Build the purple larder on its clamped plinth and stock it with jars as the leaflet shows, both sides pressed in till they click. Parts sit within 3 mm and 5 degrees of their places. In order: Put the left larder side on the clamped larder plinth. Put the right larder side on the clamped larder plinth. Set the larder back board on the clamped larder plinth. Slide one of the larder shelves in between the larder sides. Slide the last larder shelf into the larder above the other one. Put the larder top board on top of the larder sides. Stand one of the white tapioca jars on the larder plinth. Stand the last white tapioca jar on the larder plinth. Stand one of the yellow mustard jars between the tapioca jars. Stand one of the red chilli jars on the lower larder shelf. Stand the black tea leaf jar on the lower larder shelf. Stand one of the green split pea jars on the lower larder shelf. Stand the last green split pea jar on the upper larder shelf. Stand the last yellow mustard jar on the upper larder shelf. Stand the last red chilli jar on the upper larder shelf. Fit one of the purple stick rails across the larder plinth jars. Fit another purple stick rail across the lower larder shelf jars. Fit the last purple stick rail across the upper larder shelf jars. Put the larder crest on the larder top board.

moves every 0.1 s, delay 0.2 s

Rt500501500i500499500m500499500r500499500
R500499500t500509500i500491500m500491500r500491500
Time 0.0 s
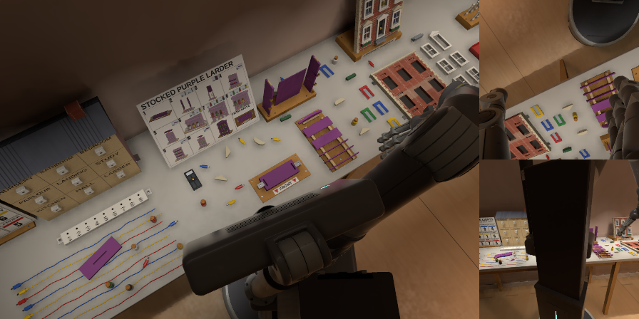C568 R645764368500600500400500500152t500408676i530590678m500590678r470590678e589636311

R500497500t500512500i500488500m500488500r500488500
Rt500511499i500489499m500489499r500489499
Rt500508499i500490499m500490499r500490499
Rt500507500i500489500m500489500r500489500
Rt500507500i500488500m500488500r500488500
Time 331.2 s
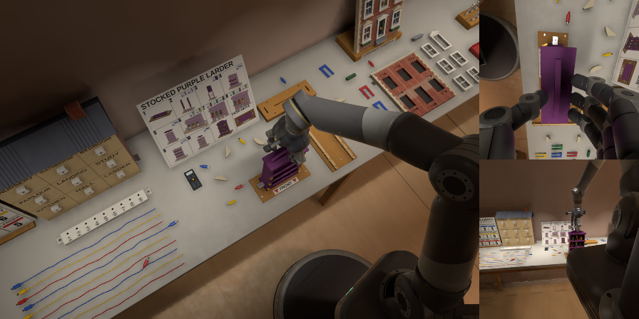C568 R542761367498600507449493586032t500471676i530526678m500526678r470526678e600640300

R515480487
R522479480
R527477476
R527478477
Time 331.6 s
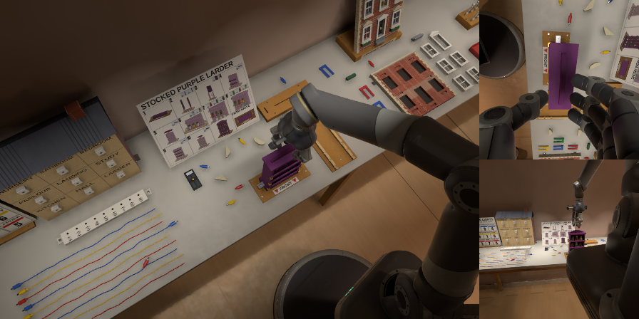C568 R545751364498600507449493586032t500471676i530526678m500526678r470526678e604636292

R524481481
R518486486499500500500
R511491491
R506496495
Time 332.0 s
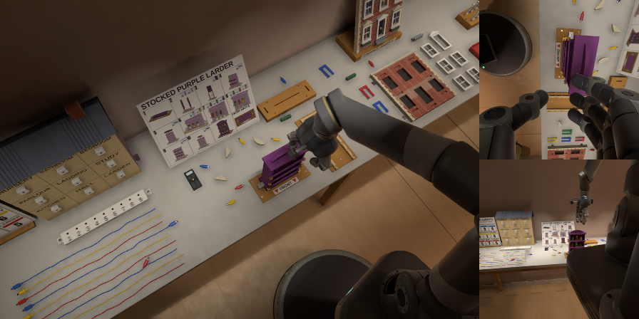C568 R557742354498600508449492586032t500471676i530526678m500526678r470526678e608630275

hold
hold
hold
hold
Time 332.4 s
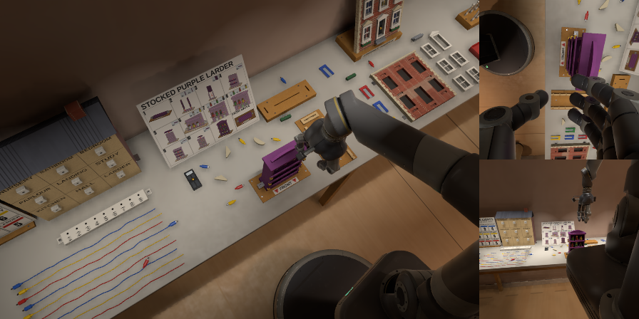C568 R560739351498600507449493586032t500471676i530526678m500526678r470526678e608629269

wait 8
R500499500
hold
hold
hold
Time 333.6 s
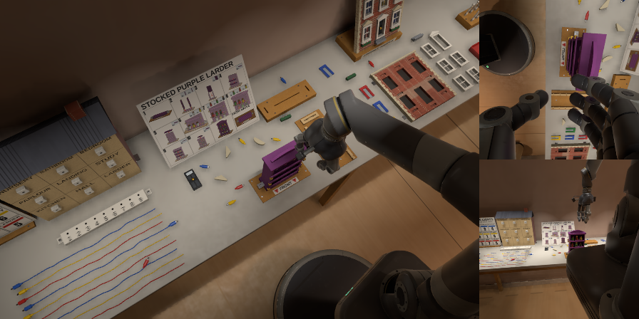C568 R560739351498600507449493586032t500471676i530526678m500526678r470526678e608629270

done
